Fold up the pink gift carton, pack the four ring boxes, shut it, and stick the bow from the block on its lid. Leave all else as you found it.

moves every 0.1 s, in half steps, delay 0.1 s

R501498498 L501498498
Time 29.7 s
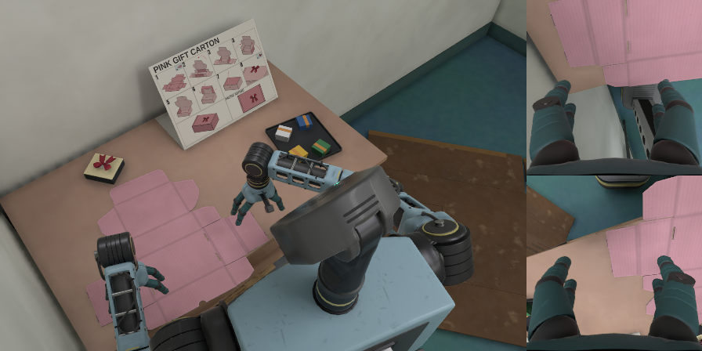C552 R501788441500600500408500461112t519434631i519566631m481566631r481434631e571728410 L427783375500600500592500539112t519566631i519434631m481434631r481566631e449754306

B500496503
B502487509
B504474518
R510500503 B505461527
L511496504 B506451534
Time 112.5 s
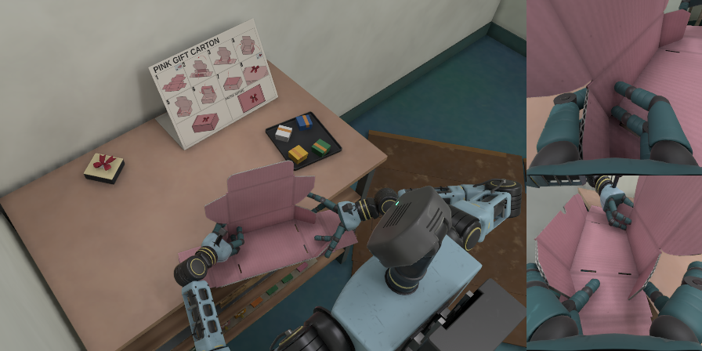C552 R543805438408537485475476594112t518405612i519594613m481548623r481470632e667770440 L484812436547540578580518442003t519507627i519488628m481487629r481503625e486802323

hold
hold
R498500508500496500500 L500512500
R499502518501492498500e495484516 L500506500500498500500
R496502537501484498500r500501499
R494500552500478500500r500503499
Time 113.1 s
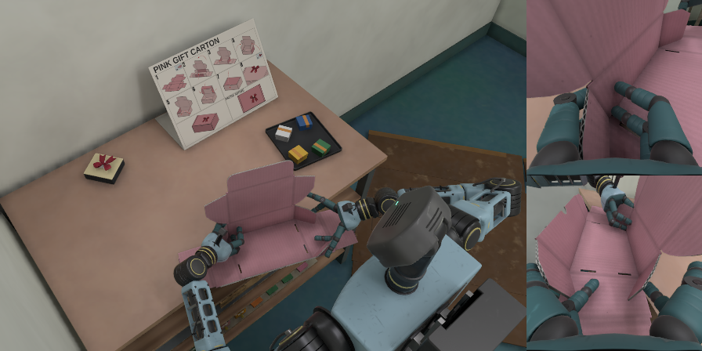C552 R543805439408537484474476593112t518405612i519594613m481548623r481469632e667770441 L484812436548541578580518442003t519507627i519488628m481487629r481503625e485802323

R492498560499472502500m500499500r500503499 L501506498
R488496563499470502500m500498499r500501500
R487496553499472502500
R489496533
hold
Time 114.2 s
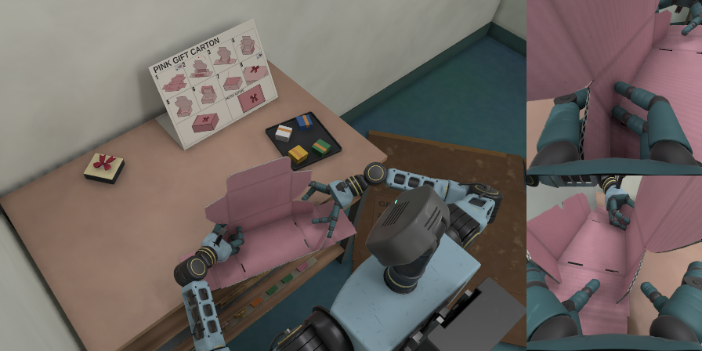C552 R540805452414537465454476586112t518405612i519594613m481545623r481470631e658781443 L484811436547540578580518443002t519507628i519489628m481488629r481504625e486802323

hold
Lm500506497
Rm500497503r500495500 Lr500498499
Rm500495504r500483500
hold
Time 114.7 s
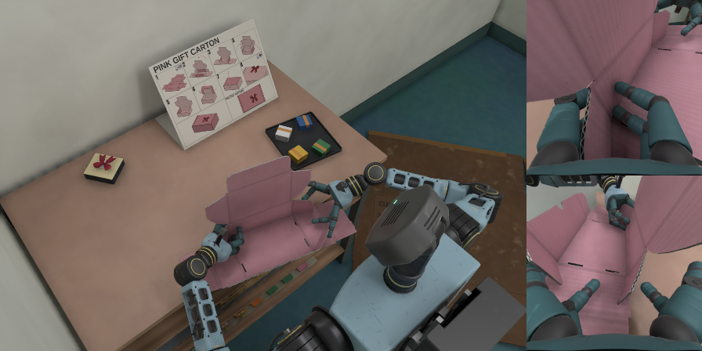C552 R540805452414537465454476586112t518405612i519594613m481545623r481470631e658781443 L484811436547541578580518442002t519507628i519489628m481489629r481504625e486802323

Rm500495504r500485500 Lm500505498
Rm500496503 Lr500497500
Rm500498503
Rm500501502
Rm500503502 Lr500498500
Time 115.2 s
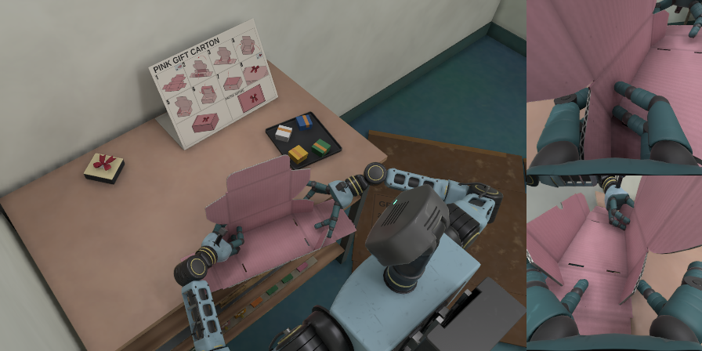C552 R540805452414537465454476586112t518405612i519594613m481539629r481452631e658781443 L484811436547541578580518443002t519507628i519489628m481489629r481505625e486802323

Rm500504502
Rm500504502
Rm500504501
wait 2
R511498502492496498500 L500506500r500497499
R520498505487494494500 L500512500
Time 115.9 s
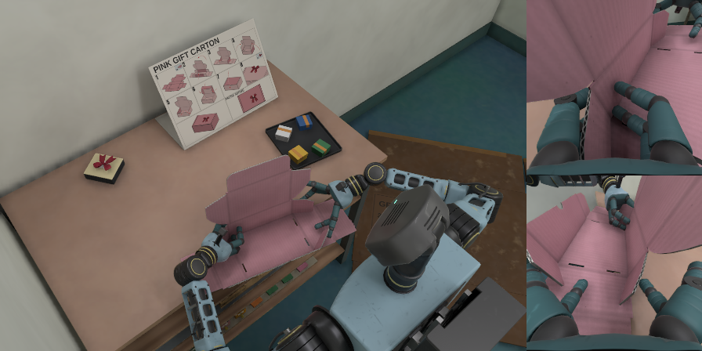C552 R540805452414537464454476586112t518405612i519594613m481545631r481452631e658781443 L484811436547541578580518443002t519507628i519489628m481489629r481504625e486802323

R525498501482492491500 L500516500
R525498494483494490500 L500520500
R520500486486496492500 Lr500498500
R517500480490498494500 L499520502m500507497r500500501
R514502476495500497500 L499520502498500499500
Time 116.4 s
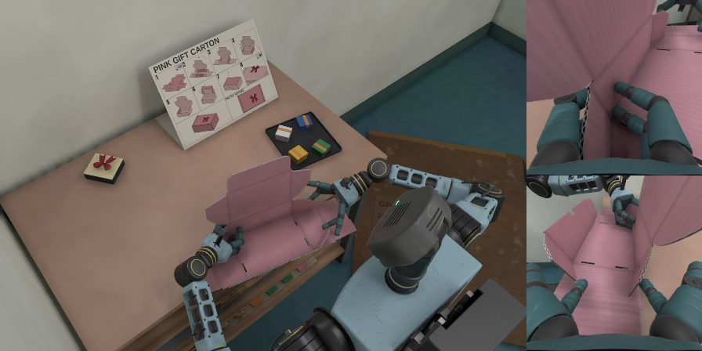C552 R545805451417537457450487586112t518405612i519594613m481545631r481452631e659780443 L484812436547540579580518443002t519507628i519489628m481489629r481504624e486802323

R511502474497502498500
hold
R502502489r500499500
Rm500499501r500498500
R497500498
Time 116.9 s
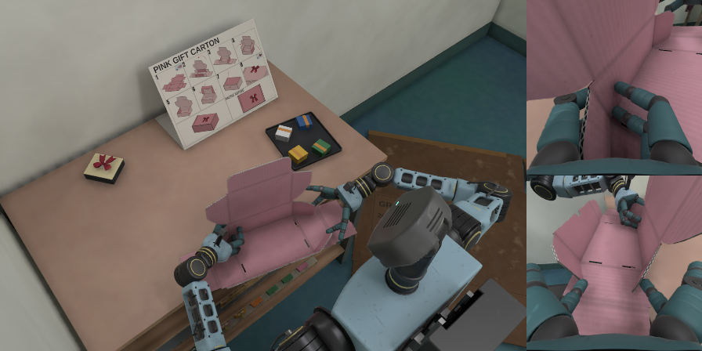C552 R547805447418537457451490586112t518405612i519594613m481546631r481452631e662777442 L484812436548540579580518443002t519507628i519489628m481489629r481504624e486802323

Rm500498501r500497500
hold
Rm500498500
Rm500498499r500499499
R499502502500496500500r500500499
R505502503500484500500m500500498r500501499
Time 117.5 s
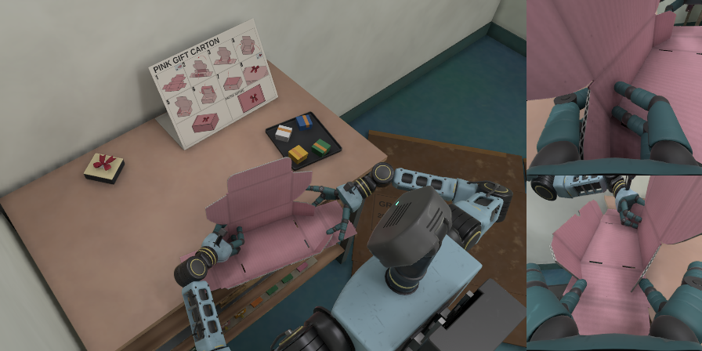C552 R547805447418537457451490586112t518405612i519594613m481545632r481450631e663777442 L484812436548540578580518442002t519507628i519489628m481489629r481504624e486802323

R510500499500474500500r500501500
R509500489500466500500m500502499
R504500486500472500500m500502501
Rm500501502
Rm500498503
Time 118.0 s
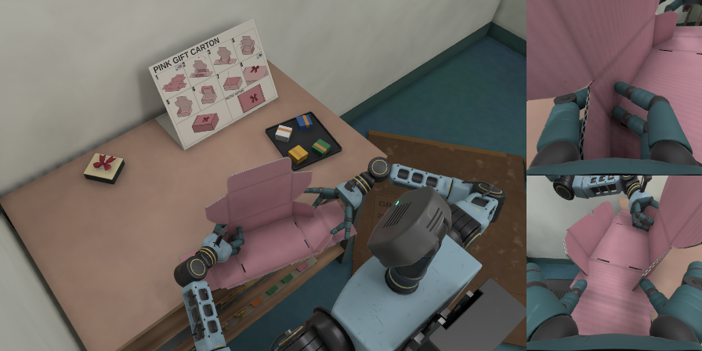C552 R549805445425537445438489578112t518405612i519594613m481547630r481451631e659780443 L484812436548540578580518442002t519507628i519489628m481489629r481504624e486802323

Rm500497503
Rm500495502
Rm500495501
Rm500495499 L497502501500500500500
Rm500500498
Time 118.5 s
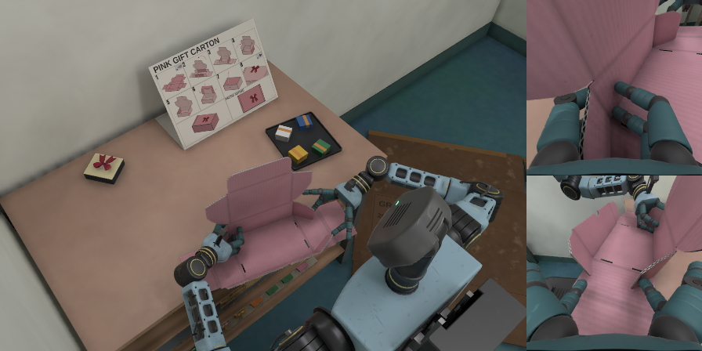C552 R549805445427537443435489576112t518405612i519594613m481545633r481451631e658780444 L484812436548540578580518442002t519507628i519489628m481489629r481504624e486802323

Rm500505497
Rm500506496
Rm500506496 Lr500499501
hold
Rm500499500
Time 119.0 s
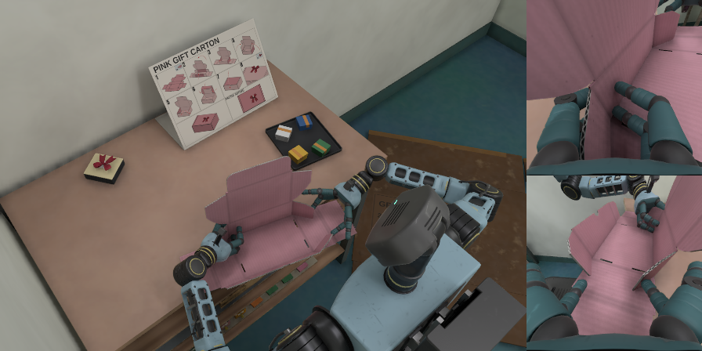C552 R549805445427537443435489576112t518405612i519594613m481549629r481451631e658780444 L484811436548540578580517442002t519508628i519489628m481489629r481504625e486802323

Rm500495503
hold
R500500496500498500500m500494504 L500504500m500506497
R499500490500494500500m500494503 L502510501
R498500485500492500500m500494503 L502514501
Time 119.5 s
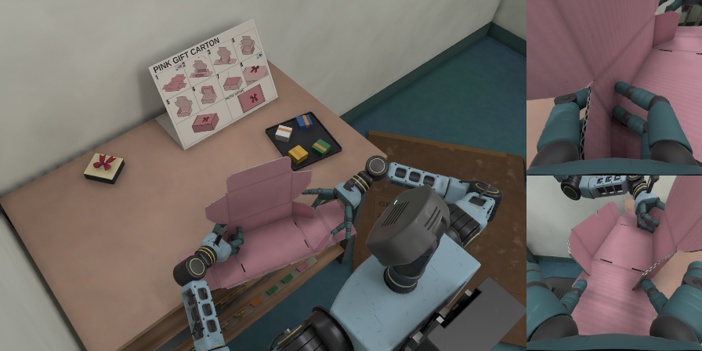C552 R549805445427537443435489576112t518405612i519594613m481547631r481451631e658780444 L484811436548540578580517442002t519508628i519489628m481489629r481504625e486802323

R493502477m500493502 L502518501
R490502473500500500500m500495501 L500520500498500499500
R488502474500516500500m500496499 Lm500507497
R483502478500528500500m500503497
R477500484502538501500m500506497
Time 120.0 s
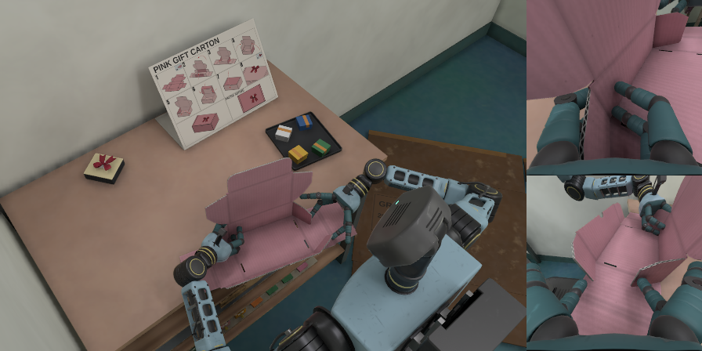C552 R548805441427537442435489575112t518405612i519594613m481542633r481451631e658781443 L484812436548539578580517442002t519507628i519489628m481488629r481504624e486802324

R471498490503542502500m500506496
R466498494509540505500m500507496
R468496495510534506500m500505498
R479496497509522505500m500503500
R487496499505512503500m500496503r500501501
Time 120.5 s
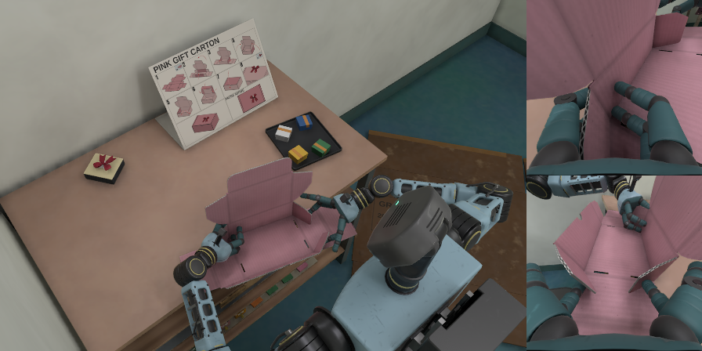C552 R543805439414537465457485589112t518405612i519594613m481550628r481451631e663777441 L484812436548539578580517442002t519507628i519489628m481488629r481503624e486802324

Rm500494504
hold
Rm500494503r500502501
Rm500492503
Rm500492502
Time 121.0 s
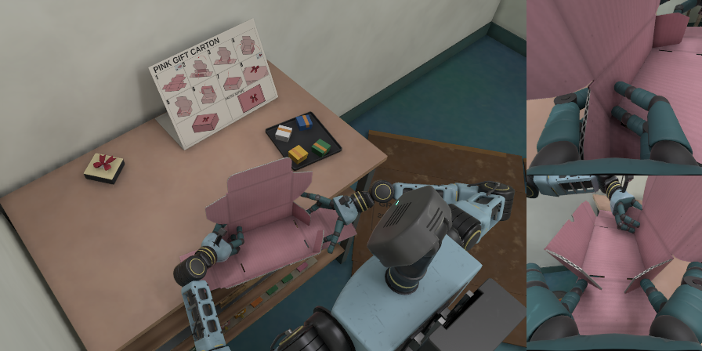C552 R542805439412537470462483591112t518405612i519594613m481547632r481451631e664775441 L484812436548539578580517442002t519507628i519489628m481488629r481503624e486802324

hold
hold
hold
R498506492504510500500
R497512486509520501500
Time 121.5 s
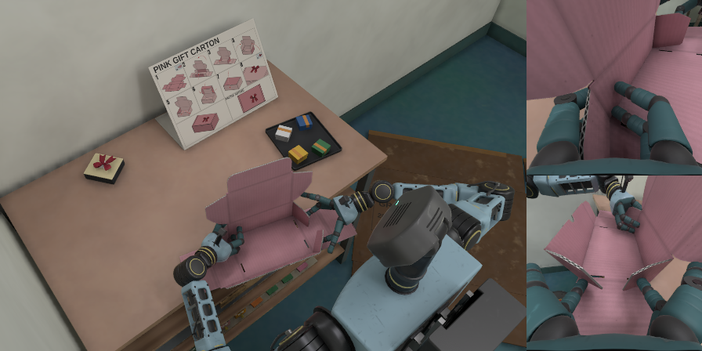C552 R541805439412537470462483591112t518405612i519594613m481542634r481452632e664775441 L484812436548539578580517442002t519507628i519489628m481488629r481503624e486802324

R495510481516526505500m500505497r500499499
R490504478517524506500r500499498
R482498480512516507500m500506497r500498498e501520487
R476498486502510504500m500506496r500498498e490538485
R473502498491504499500e481534496
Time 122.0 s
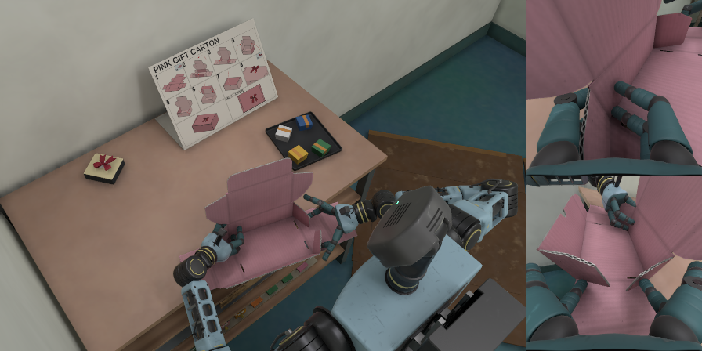C552 R541806436408537486476474594112t518405612i519594613m481546631r481451630e666772441 L484812436548539578580517442002t519507628i519489628m481488629r481503624e486802324

R474506508481502496500m500503498r500502501
R475510518472500492500
R475512522467498492500
R471512525468494490500m500494503
R467512524472488492500r500504502
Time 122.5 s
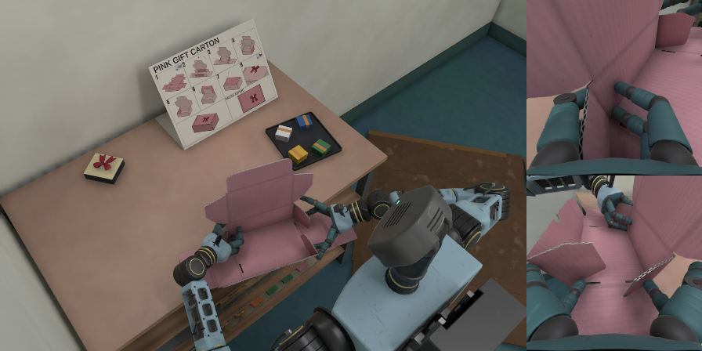C552 R537807437409537483477486596112t518405612i519595612m481551628r481450630e662777442 L484812436548540578580517442002t519507627i519489628m481488629r481503624e486802324

R466510514481482493500m500494504r500505503
R467506501488478497500m500494503r500505503
R471504490494478499500m500494503
R475506483497480501500m500493503
R482504487500486500500
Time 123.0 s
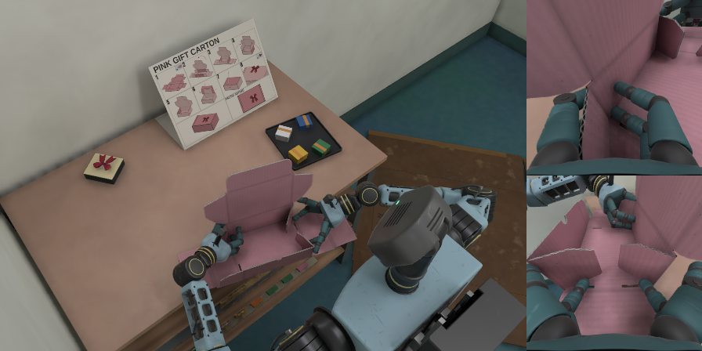C552 R532809439413538469466499594112t518405612i519595612m481544632r481454633e655784444 L483812436548540578580517442002t519507627i519488628m481487629r481503624e486802324

hold
R492502498m500506497r500494497
Rm500506497
Rr500494497
Rm500506496r500494496
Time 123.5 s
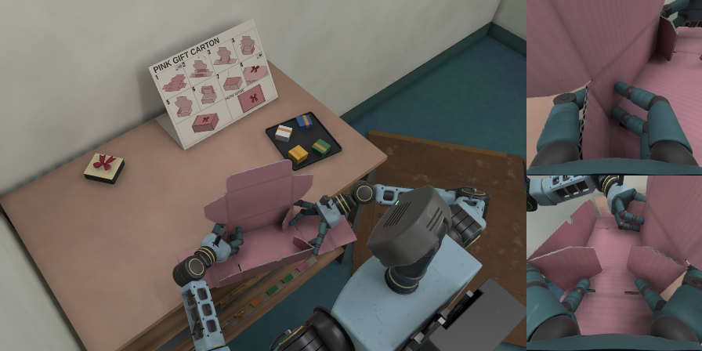C552 R530809437415537463460499592112t518404612i519595612m481540632r481454632e652786444 L483812436548540578579517442002t519507627i519488628m481487629r481503624e486802324

Rm500508497r500493496
R493502496498504499500m500511497r500492497
R491502492498508499500
R490502489498510499500
R489502491 L503518502500498500500
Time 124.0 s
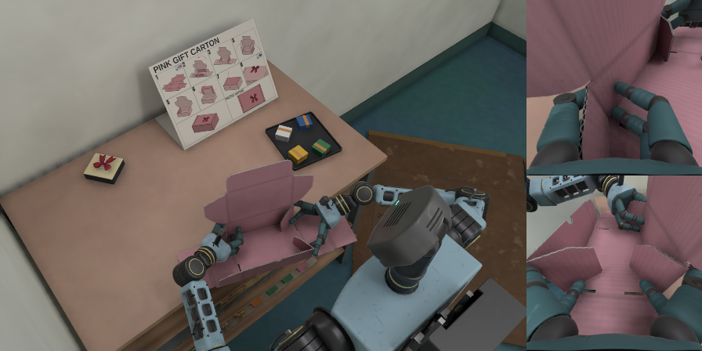C552 R530809436415537463461500592112t518404611i519595612m481546629r481448628e652786444 L483812436548540578579517442002t519507627i519488628m481487629r481503624e486802324

R491502504500502500500 L503518502500492500500
R490502517500494500500 L503518502498486499500
R490502529500488500500m500494503r500506503 L503518502498482499500
R491500534500484500500r500505503 L503518502498478499500
R490500536501482498500m500494503r500506503 L503518502498478499500
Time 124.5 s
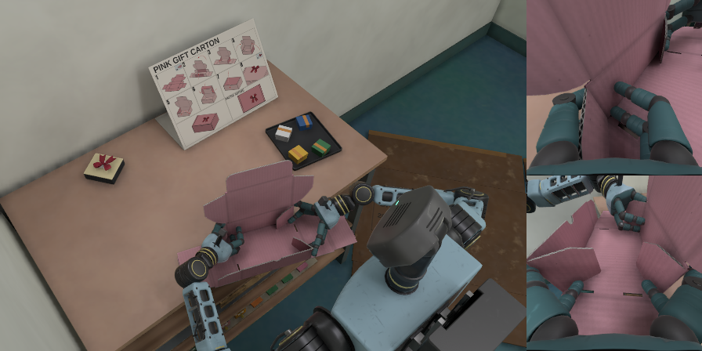C552 R529809437415537462459500591112t518404611i519595612m481548629r481447628e651787444 L483812436545540580582518446004t519507627i519487629m481486629r481502624e486802322

R488500535500482500500m500494503r500506503 L502518501498478499500
R488500535500482500500r500506503 L502518501498478499500
R487500534500482500500m500502502r500506503 L502518501500476500500
R487500534500482500500 L503518499500476500500
R486500531500482500500 L504518500498476499500
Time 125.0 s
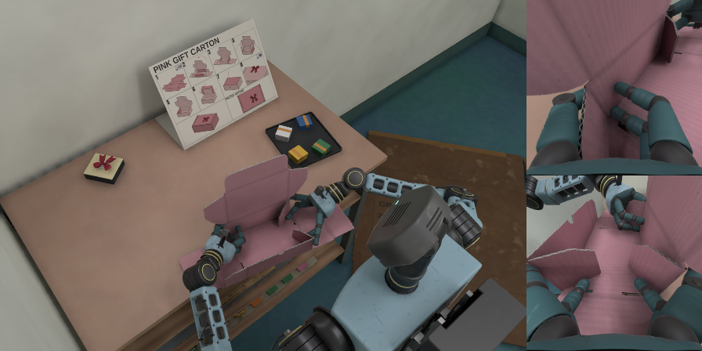C552 R528810444421538451447500585112t518404611i519595612m481538633r481455633e644789447 L483812436534540585589518457004t519507627i519487629m481486629r481502624e489804319

R485500533500482500500 L504518500498478499500
R485500528502482501500 L504518500498478499500
R488500521
hold
R493498503500498500500
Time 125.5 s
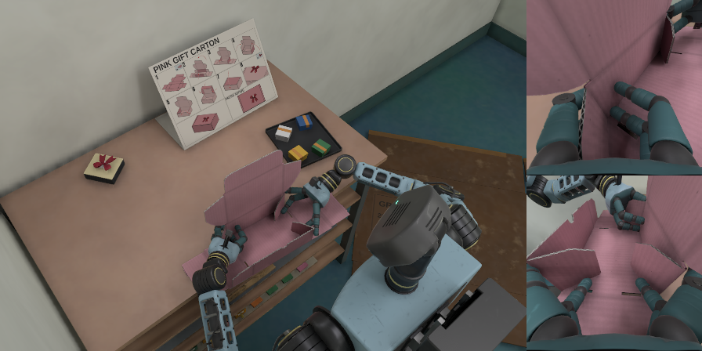C552 R527810450428538441437500578112t518404611i519595612m481540633r481458634e635791450 L483812436522539589593518469004t519507627i519487629m481486630r481502624e492805316

R495498501
hold
hold
R500502493
R504504486
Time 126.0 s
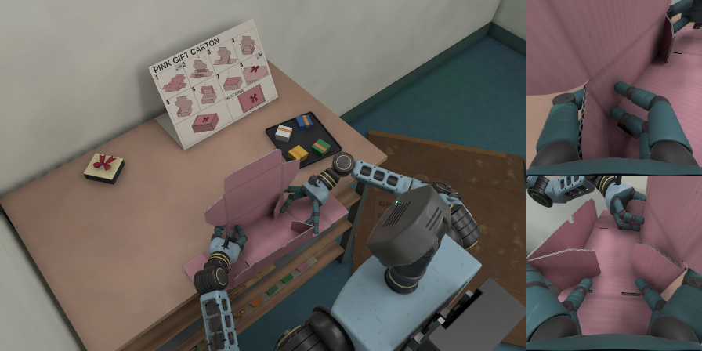C552 R526810450429538440436501577112t518404611i519595612m481540634r481458634e634791450 L483812436521539590594518470004t519507627i519487629m481486630r481502624e493805316

R504508486
R502512489
R500514493m500506497r500492497
R499514495r500494497
Rm500506497r500494497
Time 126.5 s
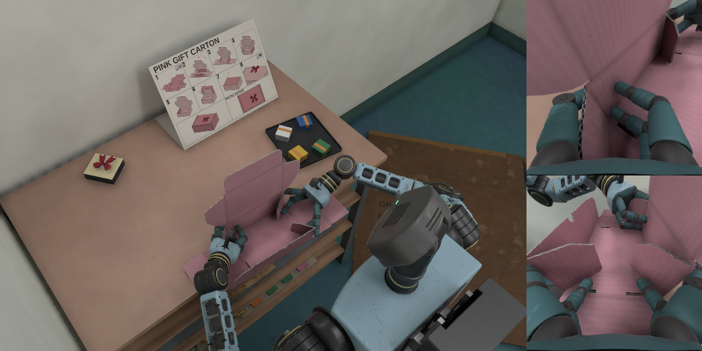C552 R527811449429537441436500577112t518405612i519596612m481542633r481459633e636791449 L483812436521539590594518470004t519507627i519487629m481485630r481501624e493805316

R499514497i500498502m500506497r500492497
R497514501502502497500m500508497r500489498
R492512505506506494500m500510498r500484498
R489512507507508492500
R488512509507510492500m500502502r500493501
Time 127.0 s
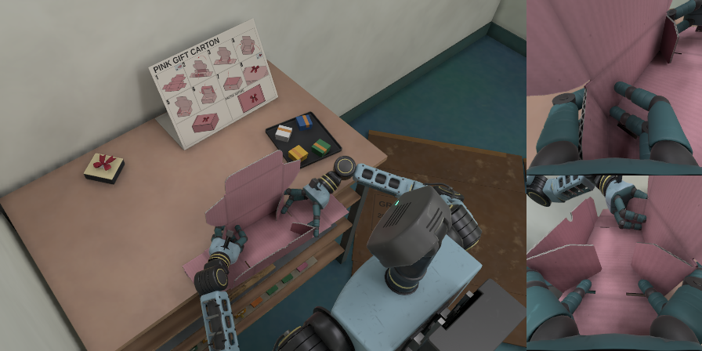C552 R527811449428538442437500578112t518404611i519595612m481544629r481457630e635791449 L483812436521539590594518470004t519507627i519487629m481485630r481501624e493805316

R487512506507510492500m500498502r500493500
R488512504505508491500m500496503r500494501
R489512503504504493500m500499502r500494500
R492512502503498495500m500502501r500494500
Rm500508500r500496500
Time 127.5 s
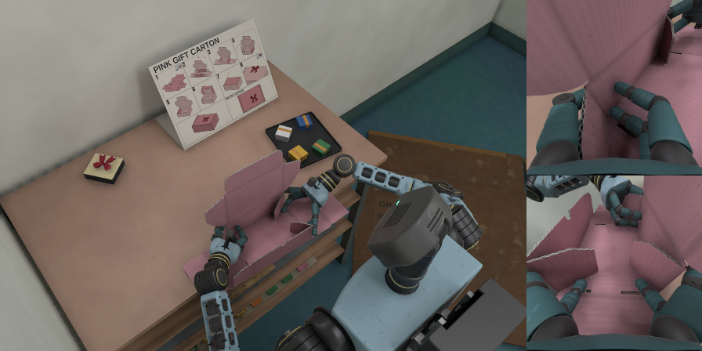C552 R526811450428542445439499579112t517403610i519594613m481539632r481450631e635790450 L483812436521539590594518470004t519507627i519487629m481485630r481501624e493805316

hold
hold
hold
R495504497
R497496493
R497494489498502499500
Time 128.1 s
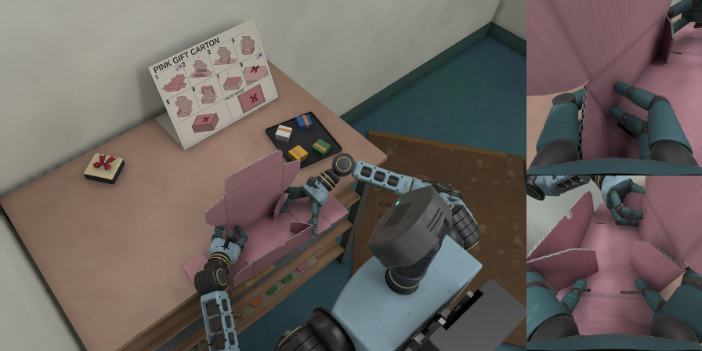C552 R526811450429543444438500578112t518404611i519594613m481540632r481450632e634790451 L483812436521539590594518470004t519507627i519487629m481485630r481501624e493805316

R499496486497504501500m500507499r500501499
R499496483496506502500m500509498r500503499
R499498483497508505500m500510497r500502498e522498495
R499500483497510505500m500511497r500503498
R499502483497508505500 L502518501498496499500
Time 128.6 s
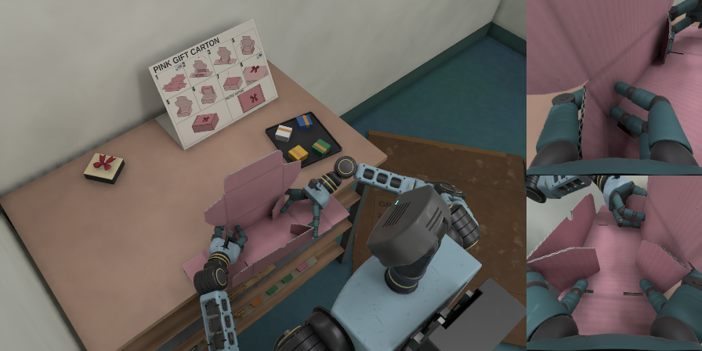C552 R527810448428541445439500580112t517404611i519594613m481547630r481452630e637790450 L483812436521539589594518470005t519507627i519486629m481485630r481501624e492805315

R497504486m500507499r500500501
R496510491
R495514492499504502500
R494518494
Rm500491502r500496500
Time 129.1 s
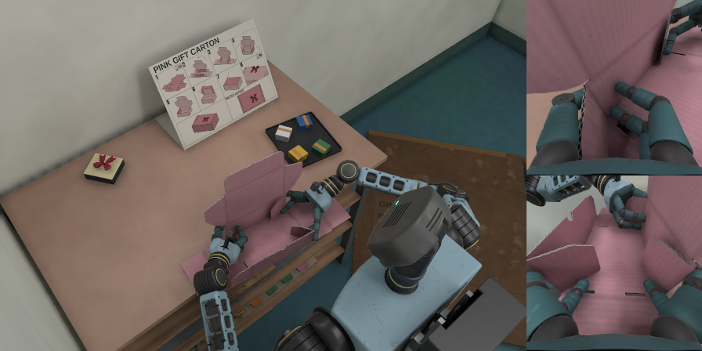C552 R527811446425539446441500581112t518404611i519595612m481552630r481454631e639790449 L483812436521539589594518470006t519508627i519486629m481485630r481501624e492805315

Rm500489503r500495501
hold
Rr500495501
R492518493501502498500r500494500
Rr500493500
